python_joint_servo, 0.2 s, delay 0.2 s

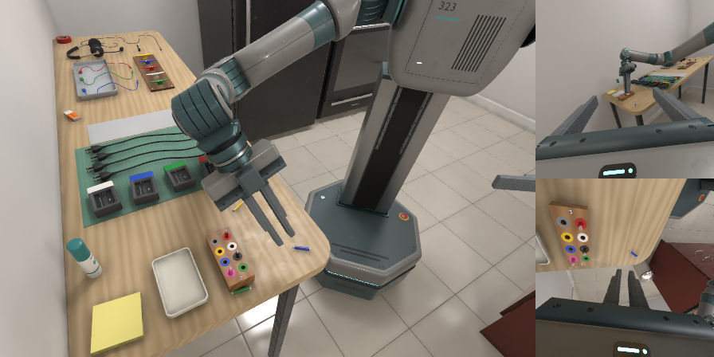R joints 50 46 -34 88 89 -92 -15, 655 -296 85, 7 56 -83, -70 62 36, 16. L joints 33 31 -22 108 107 -58 128, 598 50 216, 14 -99 -7, -99 -14 -8, 128. Torso joints 660. Camera 965 -260 514, -71 -16 -69, -27 96 6
right.servo_j([0.877, 0.801, -0.589, 1.528, 1.560, -1.611, -0.255])
right.gripper.move(0.016)
left.servo_j([0.571, 0.542, -0.391, 1.878, 1.862, -1.018, 2.229])
left.gripper.move(0.128)
torso.move(0.660)

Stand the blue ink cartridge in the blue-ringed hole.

right.servo_j([0.919, 0.761, -0.688, 1.584, 1.516, -1.713, -0.923])
